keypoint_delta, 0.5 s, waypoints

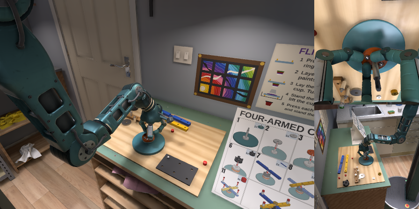R -27 496 580, 0 100 0, -91 0 -42, 15, tips 0 -15 136, 14 8 136, -14 8 135. Base. Camera 547, -1 50 87, 100 1 0

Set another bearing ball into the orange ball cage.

R506490499504500502496499498t500499500i502501501m499500500 B500500500
